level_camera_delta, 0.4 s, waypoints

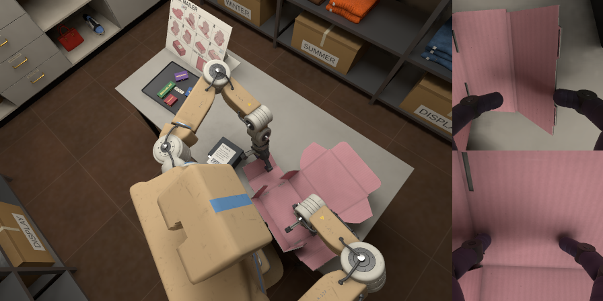R 213 1108 168, 12 99 7, -50 0 86, 75, tips 0 -49 146, 0 43 145. L 59 1073 408, 7 99 -14, -49 16 86, 50, tips 0 34 132, 0 -32 131. Base. Camera 1125, -8 91 40, 100 9 0

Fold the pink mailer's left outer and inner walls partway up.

R500508498500500500499t500503500i500501502 L495499510497500498489t500489499i500500500 B500500500
